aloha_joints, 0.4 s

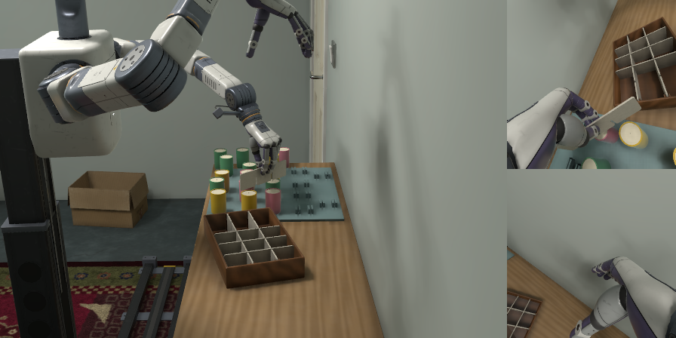R joints 112 52 -67 102 -97 103 -132, 519 -247 549, 0 0 -100, 100 0 0, 96, tips 15 -12 123, 21 106 124, 4 106 125, -13 107 122, -28 104 102. L joints 79 55 -99 111 70 -37 10, 510 146 144, 2 -3 -100, -62 79 -3, 0, tips 15 -41 124, 24 -54 125, 6 -54 126, -10 -43 56, -22 -42 51. Torso joints 784. Base. Camera 393 -1598 786, 5 94 -34, 100 -6 -2
[1.376, 0.967, -1.733, 1.944, 1.229, -0.642, 0.179, 0.00, 0.015, -0.041, 0.124, 0.024, -0.054, 0.125, 0.006, -0.054, 0.126, -0.010, -0.043, 0.056, -0.022, -0.042, 0.051, 1.948, 0.902, -1.165, 1.786, -1.695, 1.793, -2.306, 1.00, 0.015, -0.012, 0.123, 0.021, 0.106, 0.124, 0.004, 0.106, 0.125, -0.013, 0.107, 0.122, -0.028, 0.104, 0.102, 0.784, 0.000, 0.000, 0.000]

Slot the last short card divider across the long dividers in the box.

[1.359, 0.767, -1.739, 1.968, 1.264, -0.651, 0.056, 0.00, 0.017, -0.054, 0.120, 0.022, -0.048, 0.123, 0.006, -0.048, 0.122, -0.010, -0.043, 0.056, -0.021, -0.041, 0.051, 1.948, 0.902, -1.165, 1.784, -1.694, 1.793, -2.306, 1.00, 0.015, -0.012, 0.123, 0.021, 0.106, 0.124, 0.004, 0.106, 0.125, -0.013, 0.107, 0.122, -0.028, 0.104, 0.102, 0.784, 0.000, 0.000, 0.000]
